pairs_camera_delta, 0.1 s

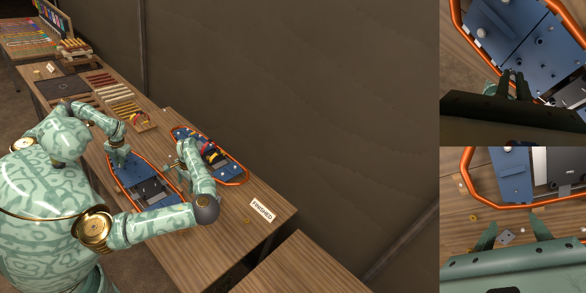R -147 168 1171, -13 77 62, -67 -53 52, 64. L -474 82 1295, -12 77 63, 94 30 -19, 14. Base. Camera 1829, 12 -77 -62

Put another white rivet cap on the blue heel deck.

R: position x=+0 y=+0 z=+0 | L: position x=-6 y=+7 z=+2 rotation rx=-0.2 ry=+0.8 rz=+0.8 grip=-14 | base forward=+0 left=+0 turn_left=+0.0
